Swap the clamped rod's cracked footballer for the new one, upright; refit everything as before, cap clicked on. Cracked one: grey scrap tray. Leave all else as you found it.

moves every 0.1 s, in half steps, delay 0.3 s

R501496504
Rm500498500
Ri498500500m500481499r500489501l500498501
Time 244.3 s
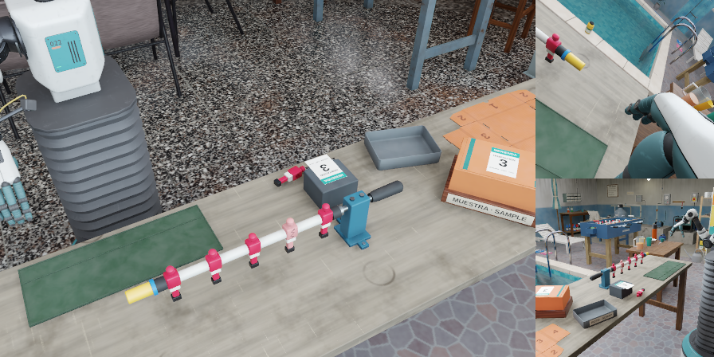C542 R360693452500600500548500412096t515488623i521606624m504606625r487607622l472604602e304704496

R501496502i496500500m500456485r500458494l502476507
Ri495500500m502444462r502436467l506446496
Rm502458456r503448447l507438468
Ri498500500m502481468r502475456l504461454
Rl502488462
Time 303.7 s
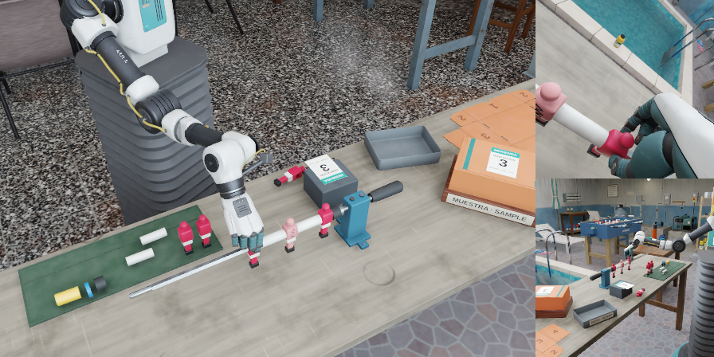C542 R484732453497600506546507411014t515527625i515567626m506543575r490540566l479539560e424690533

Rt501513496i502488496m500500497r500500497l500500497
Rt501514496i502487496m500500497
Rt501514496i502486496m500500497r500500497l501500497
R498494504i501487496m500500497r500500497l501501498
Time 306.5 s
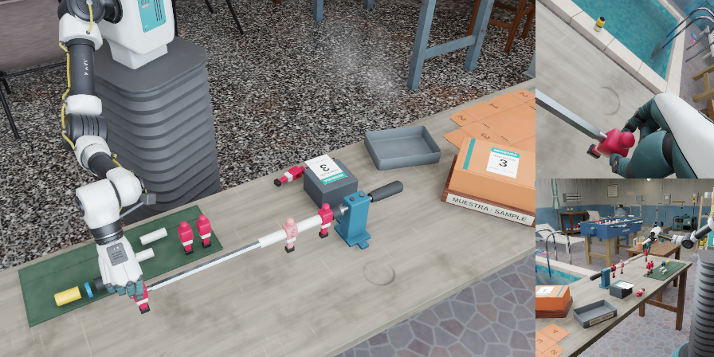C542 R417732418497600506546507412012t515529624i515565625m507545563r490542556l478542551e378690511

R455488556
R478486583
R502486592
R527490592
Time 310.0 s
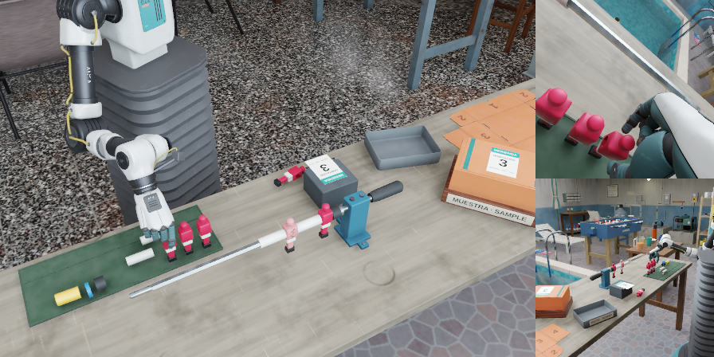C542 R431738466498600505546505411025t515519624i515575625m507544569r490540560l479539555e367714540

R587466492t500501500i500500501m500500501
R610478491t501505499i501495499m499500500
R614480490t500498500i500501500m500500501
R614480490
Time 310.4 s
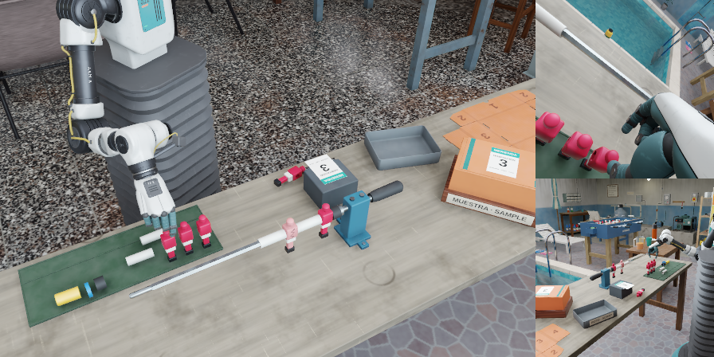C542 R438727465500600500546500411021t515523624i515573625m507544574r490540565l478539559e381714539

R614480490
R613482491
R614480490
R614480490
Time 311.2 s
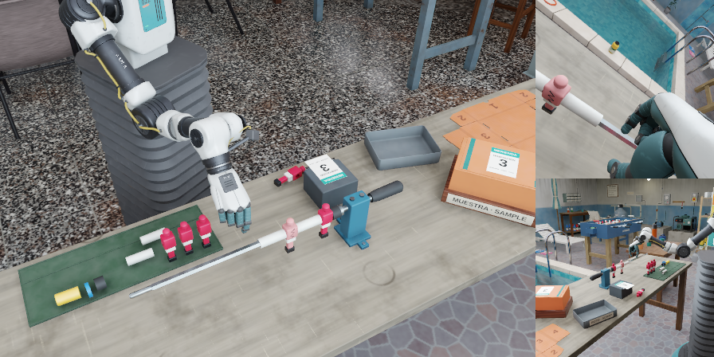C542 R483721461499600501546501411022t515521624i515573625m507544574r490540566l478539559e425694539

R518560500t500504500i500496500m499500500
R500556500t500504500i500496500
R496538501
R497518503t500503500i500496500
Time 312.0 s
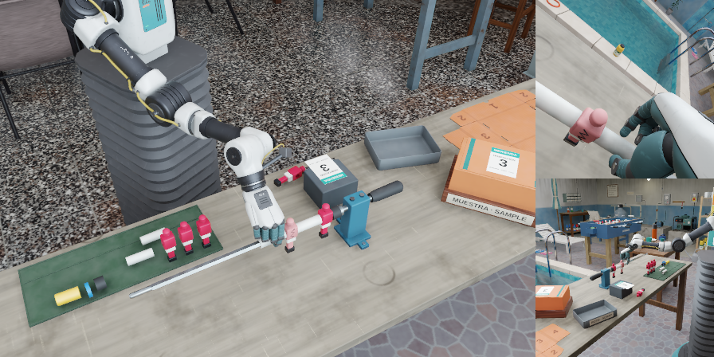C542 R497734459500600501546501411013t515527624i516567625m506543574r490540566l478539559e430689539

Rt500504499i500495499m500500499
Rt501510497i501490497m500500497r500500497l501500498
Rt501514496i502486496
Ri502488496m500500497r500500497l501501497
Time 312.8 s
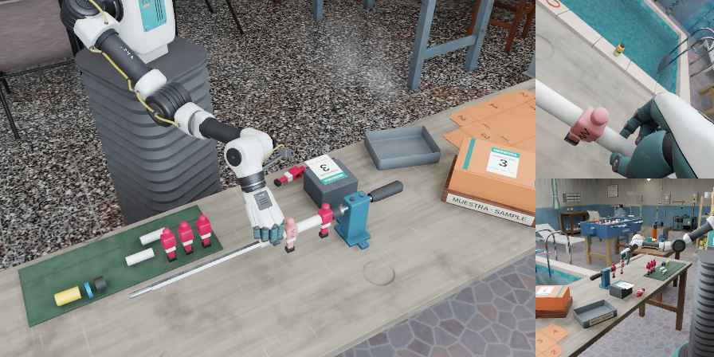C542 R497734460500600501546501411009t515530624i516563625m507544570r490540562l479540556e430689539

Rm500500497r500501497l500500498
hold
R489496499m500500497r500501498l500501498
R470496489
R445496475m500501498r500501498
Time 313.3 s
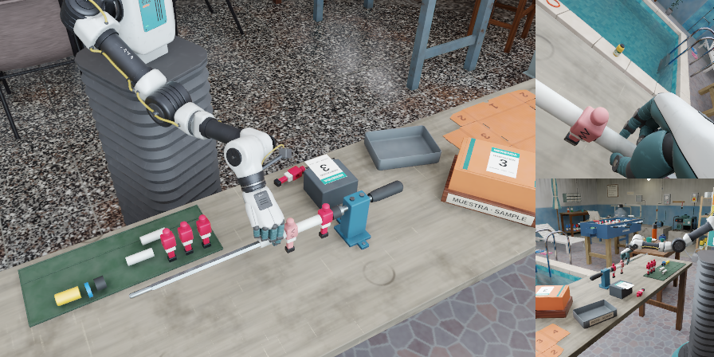C542 R497734460500600501546501411009t515530624i516563625m507544566r490541559l479540553e430689539

R424496465
R410496458m500501499l500501499
R402496454
R402496454
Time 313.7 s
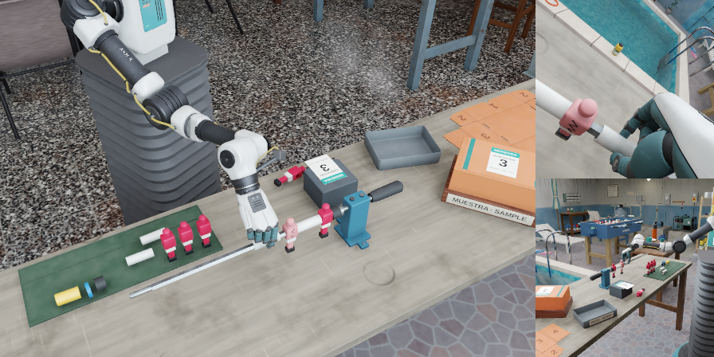C542 R490734456500600500546500411009t515530624i516563625m507544563r490542557l478541552e424693537

R400496453
R402496454
R402496454
R400496453
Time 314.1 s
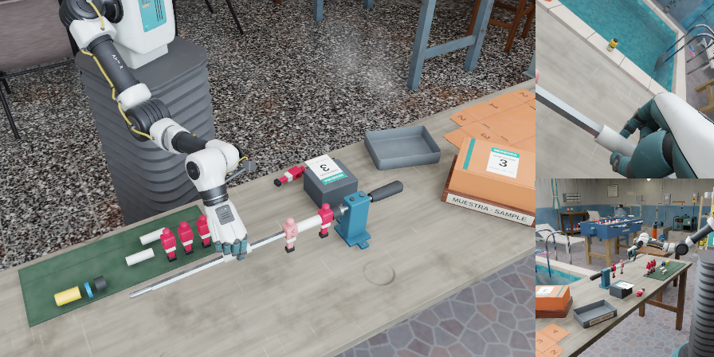C542 R471734446500600500546500411009t515530624i516563625m507545563r490542556l478542551e411699531

R400496453
R402494454
R402494454
R402496454
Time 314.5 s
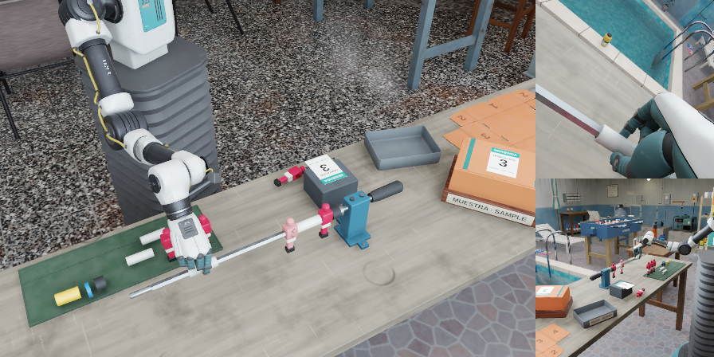C542 R451734436500600501546501411009t515530624i515563625m507545563r490542556l478542551e396700524

R400496453
R402496454
R402494454
R402496454
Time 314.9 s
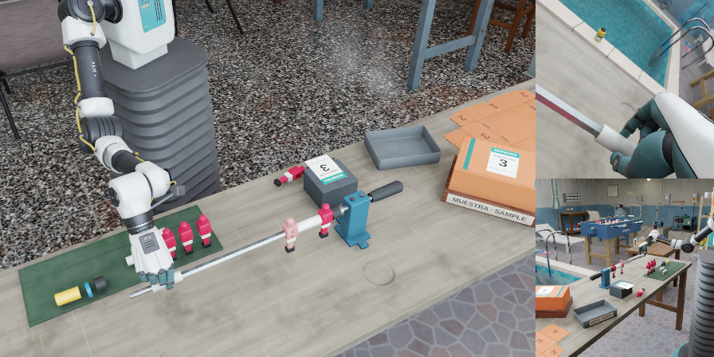C542 R432735426500600501546501411009t515530624i515563625m507545563r490542556l478542551e382697517

R407494458
R418496477
R433498507
R449504542
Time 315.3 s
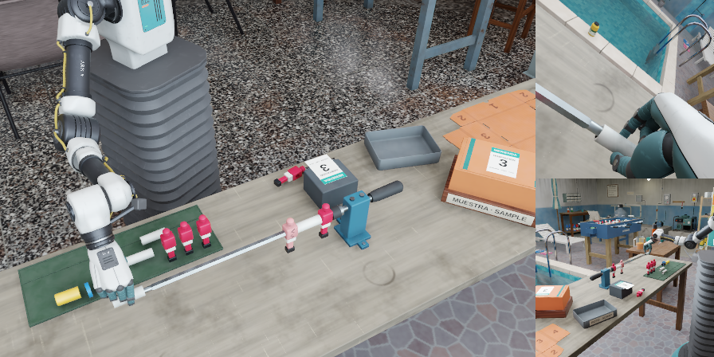C542 R412735416500600501546501411009t515530624i515563625m507545563r490542556l478542551e371691512

R465508571
R481514586
R498522591
R512530592
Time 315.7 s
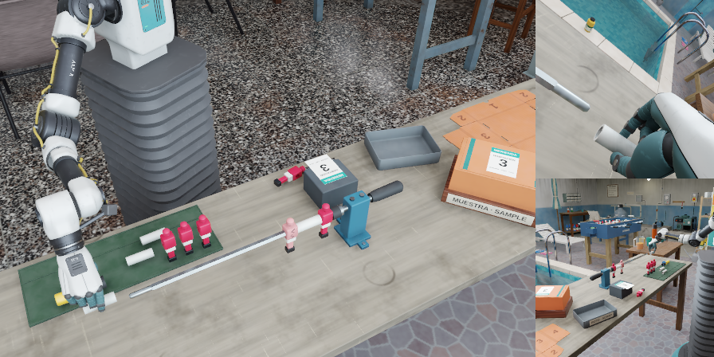C542 R400735418500600500546500411009t515530624i515563625m507545563r490542556l478542551e354691515

R521538597
R523544593t500513497r499501500
R521550584
R515554561
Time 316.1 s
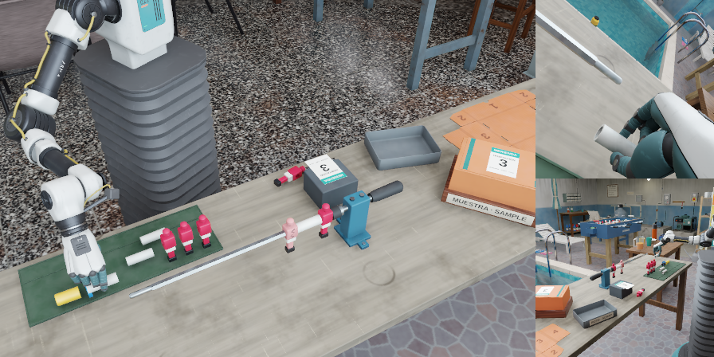C542 R399741436500600500546500411009t515530624i515563625m507545563r490542556l478542551e339693524

R511554535
R506548516
R504536505
R501522502
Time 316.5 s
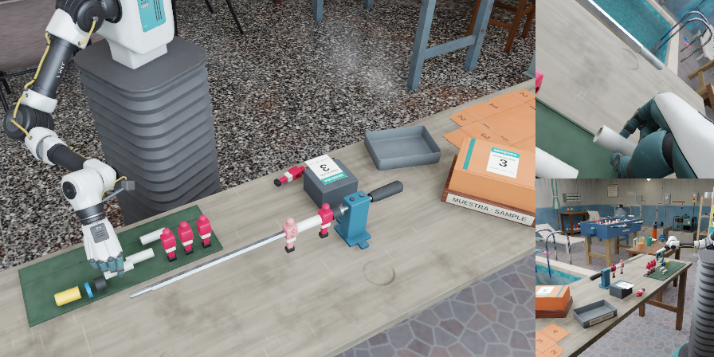C542 R403751451500600500546500411009t514530624i515563625m507545563r490543556l478542551e338700533

hold
hold
hold
hold
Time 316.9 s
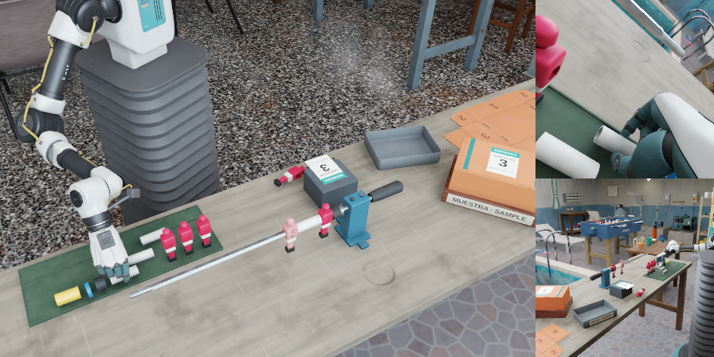C542 R403758452500600501546501411009t514530624i515563625m507545563r490543556l478542551e341704536

hold
R502498499
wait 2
R501496502
hold
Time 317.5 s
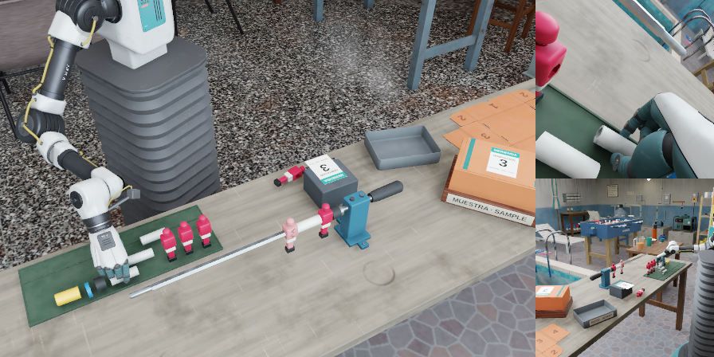C542 R403758451500600500546500411009t514530624i515563625m507545563r490543556l478542551e342704536

hold
R501498502t501507498i501493498
Rt499500500i500499500
R501500502t500498500i500502500
R501500502t500496500i500504500
Rt501492500i500509500m500500502r500499502l500499501
R501492502t501498500i500502500m500499505r500498504l500500503
R501474502t501494500i500507500m500499506r500499503l501498505
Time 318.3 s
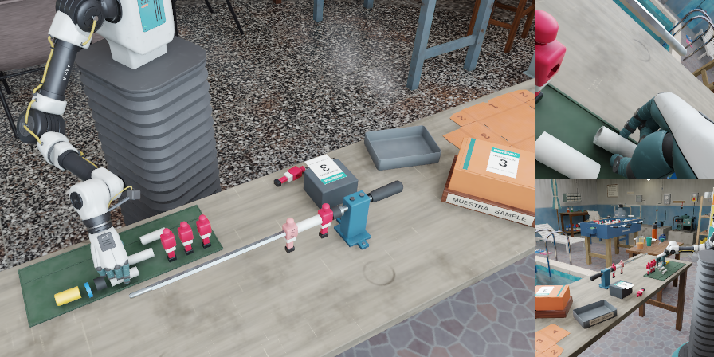C542 R403759451500600500546500411013t514528624i515566625m507545563r490543556l478542551e342704536

R501452502m499500506r501497504l501499503
R503434495m499500506r500499505l501497504
R507424489m500500505
R513414478r500501503l501499503
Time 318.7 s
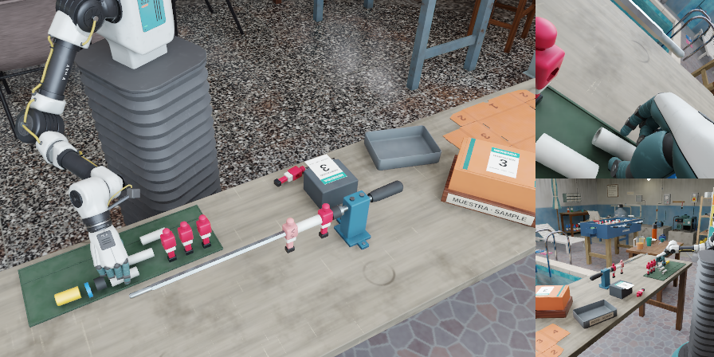C542 R404755451500600500546500411022t515521624i515573625m507544569r490541560l478540555e340702534

R524404472m500500502r500500502
R541406474r500500502
R557420481l500501501
R581440497
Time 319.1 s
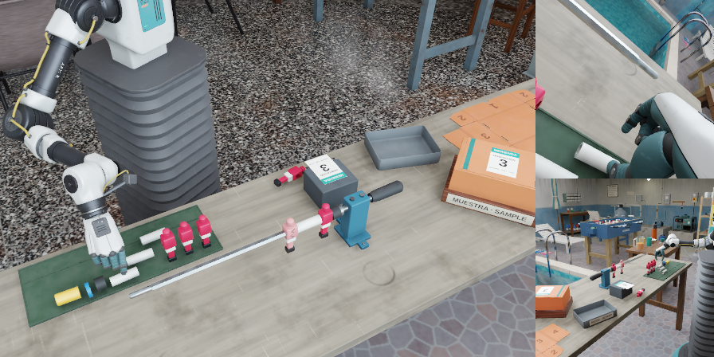C542 R406739447500600500546500411025t515520624i515575625m507544574r490540565l479538558e338695527

R597462510501500502500
R609478521
R614482524501500502500
R613484526501500502500
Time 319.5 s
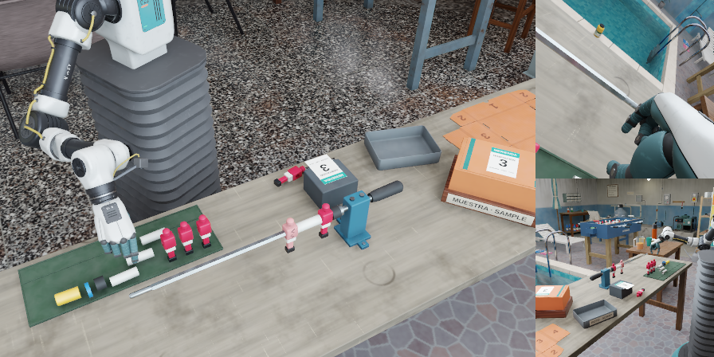C542 R420727446500600501546501411025t515520624i515575625m506544574r490540566l479539559e356701524

R610484525501500502500
R611486527501500502500
R611484527
R611484524501500502500
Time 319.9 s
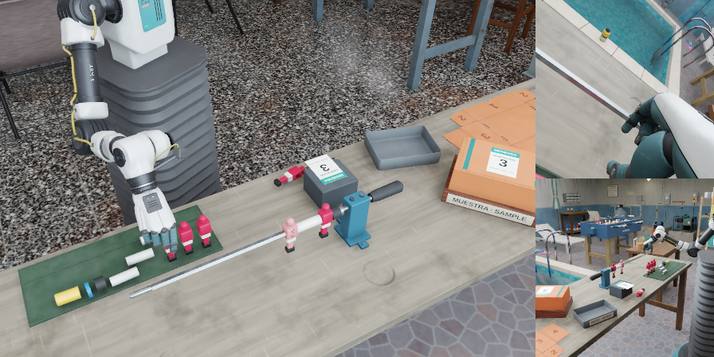C542 R442724450499600502546503411025t515520624i515575625m506544574r490540566l479539559e386706529

R613484526
R610484525
R611484527500500500500
R610484525
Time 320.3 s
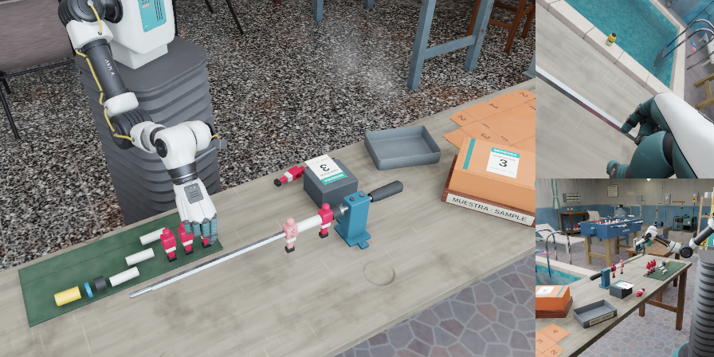C542 R464721455498600504546504411025t515520624i515575625m506544574r490540566l479539559e409702534

R611484527503500500500
R610486525
R607488525
R590508521500500500500
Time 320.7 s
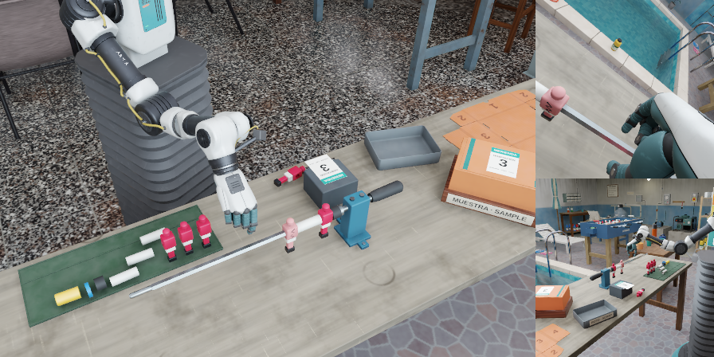C542 R486719460497600505546506411025t515520624i515575625m506544574r490540566l479539559e426692537

R568530516t500503500i500497500
R537552510t500504500i500496500m500500499r500500499
R515558508t500504500m500499500r500501500
R501552504t500504500i500496500m500500501r500501500
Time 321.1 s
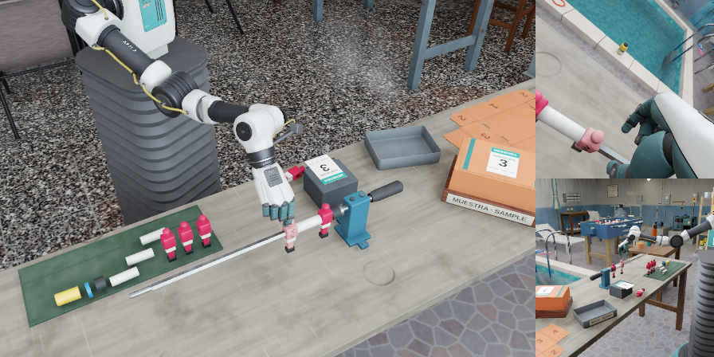C542 R505721464497600506546507411024t515520624i515574625m506544574r490540566l479539559e437678538

R498534504t500504500i500496500m500500501r500500501
R497516503t500504500i500496500
R498506504t500504500i500496500
Rt500504500i500496500
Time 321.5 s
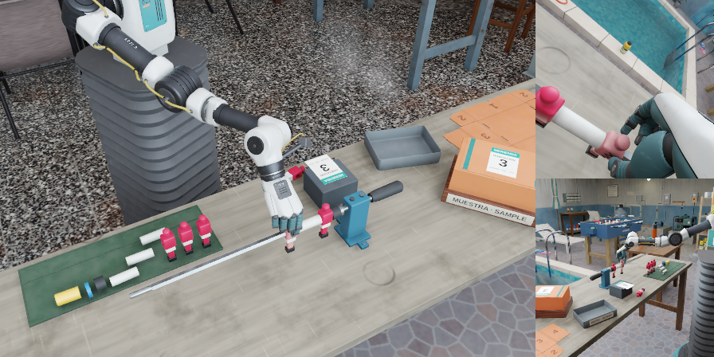C542 R507731464497600506546506411017t515525624i516569625m506543575r490541566l479539559e438677538

R500498503t500499500i500496500
Rt500501500i499500500
Rt500506499i500495499m500500499r500500499
Rt501513497i501491497m500500497r500500497l500500497
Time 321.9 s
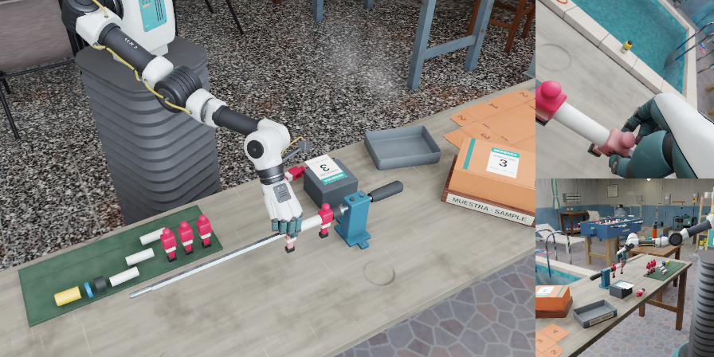C542 R507732465497600506546506411013t515527625i516566626m506543575r490540567l479539559e438677538

Rt501516496i502486496
R496496501m500500497r500500497l501500497
R479496491t501515496m500500497r500500497l501501498
R458496481m500500497r500500497l501501498
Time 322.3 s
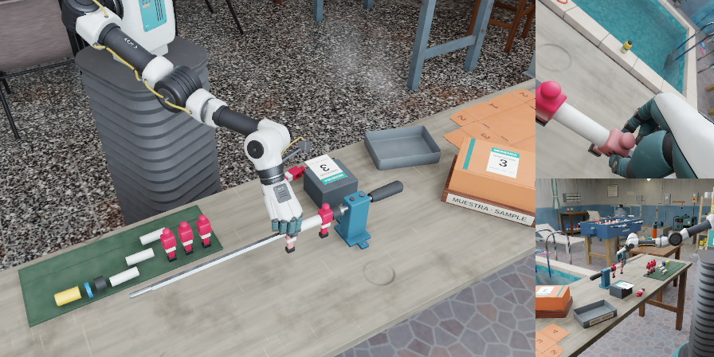C542 R507733465497600506546506411011t515528624i516564625m506544572r490540564l479539557e438677538

R431494467m500500497r500500497l500500498
R413494458t501516496m500500497r500500497l500500498
R400496453
R399496451m500500497r500501497l500501498
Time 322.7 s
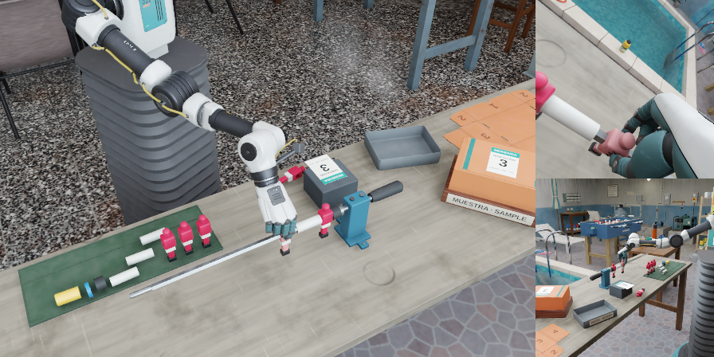C542 R500733461497600506546506411011t515528624i516564625m506544569r490540561l479540555e433683537

R399496451
R398494450m500500497l500501498
R399494451
R399496451m500501498r500501499l500501499
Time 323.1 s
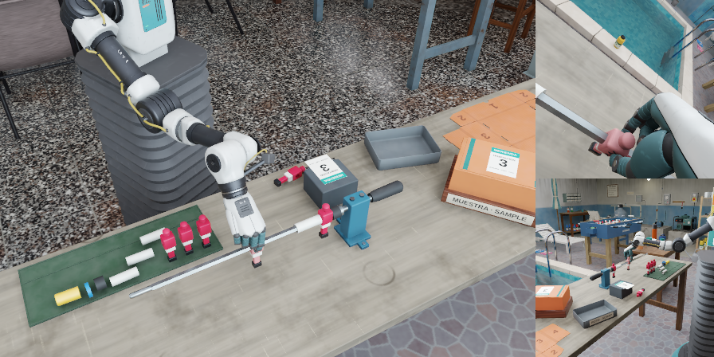C542 R480733451497600506546506411011t515528625i516564625m506544565r490541558l479541552e421692532

R399494451
R398494450
R399494451r499501499
R400494453
